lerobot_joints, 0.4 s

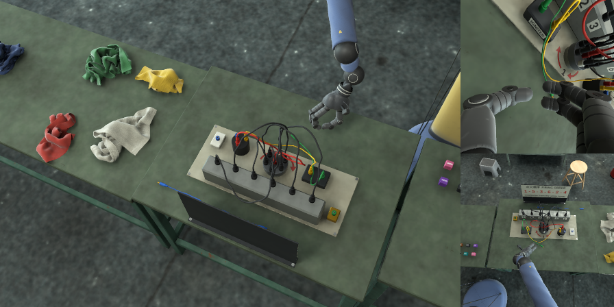R joints 33 81 -71 120 -25 -48 144, 614 -541 944, 56 -18 -81, 54 -66 52, 15, tips 0 -19 159, 15 18 160, -15 18 160. Torso joints 934. Base. Camera 1562 -165 2623, -34 -33 -88, -55 83 -9
{"j1.pos": 32.7, "j2.pos": 80.6, "j3.pos": -70.5, "j4.pos": 120.2, "j5.pos": -24.8, "j6.pos": -48.3, "j7.pos": 144.4, "grip.pos": 10, "thumb_x.pos": 0.0, "thumb_y.pos": -19.1, "thumb_z.pos": 158.7, "index_x.pos": 15.2, "index_y.pos": 18.0, "index_z.pos": 160.2, "middle_x.pos": -15.2, "middle_y.pos": 18.0, "middle_z.pos": 159.6, "t1.pos": 934.1, "forward.pos": 0.0, "left.pos": 0.0, "turn_left.pos": 0.0}

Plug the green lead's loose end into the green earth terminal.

{"j1.pos": 43.7, "j2.pos": 73.9, "j3.pos": -68.6, "j4.pos": 108.1, "j5.pos": -60.8, "j6.pos": -33.9, "j7.pos": 144.5, "grip.pos": 10, "thumb_x.pos": 0.0, "thumb_y.pos": -19.0, "thumb_z.pos": 158.8, "index_x.pos": 15.2, "index_y.pos": 18.1, "index_z.pos": 160.6, "middle_x.pos": -15.2, "middle_y.pos": 17.9, "middle_z.pos": 159.5, "t1.pos": 933.8, "forward.pos": 0.1, "left.pos": 0.0, "turn_left.pos": 0.0}
